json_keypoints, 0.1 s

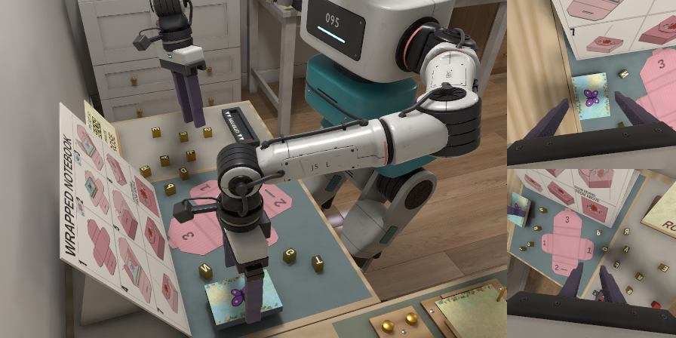R 473 -55 164, -4 24 -97, 13 -96 -24, 40. L 562 345 69, 0 0 -100, -18 -98 0, 112. Base. Camera 787 789 721, -38 -69 -62, -88 48 0
{"right": {"points": [477.5, -84.3, 280.4, 469.5, -26.5, 171.4, 477.1, -84.1, 156.7]}, "left": {"points": [562.3, 345.5, 188.8, 550.1, 280.2, 69.0, 573.7, 410.1, 68.6]}, "base": [0.0, 0.0, 0.000]}

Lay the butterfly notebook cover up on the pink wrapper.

{"right": {"points": [492.5, -87.5, 266.4, 486.4, -44.9, 153.3, 490.7, -73.6, 146.2]}, "left": {"points": [562.0, 345.7, 189.7, 549.9, 280.5, 69.9, 573.4, 410.4, 69.5]}, "base": [-0.1, 0.0, 0.000]}
